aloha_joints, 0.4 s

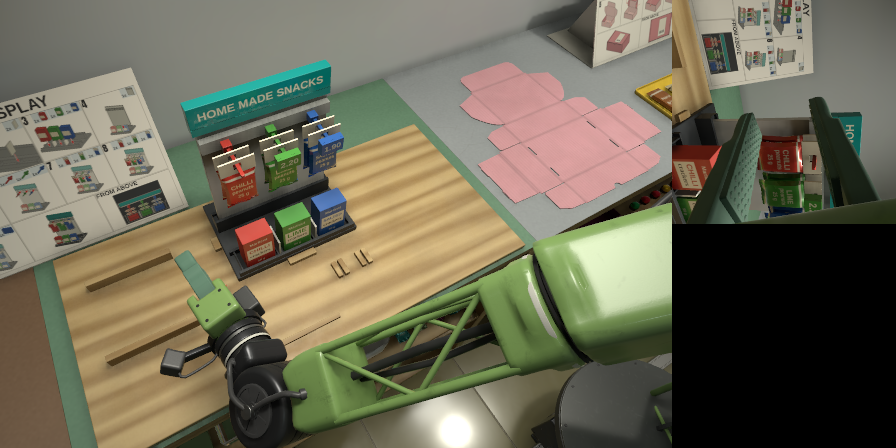R joints -18 50 84 -107 62 37, 1118 125 248, 75 -65 -14, 20 2 98, 39. Torso joints 554. Base. Camera 879 393 806, 8 -57 -82, -98 -20 5
[-0.310, 0.867, 1.463, -1.860, 1.083, 0.646, 0.38, 0.554, 0.000, 0.000, 0.000]

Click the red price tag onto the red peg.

[-0.323, 0.796, 1.538, -1.745, 0.844, 0.430, 0.38, 0.554, 0.000, 0.000, 0.000]
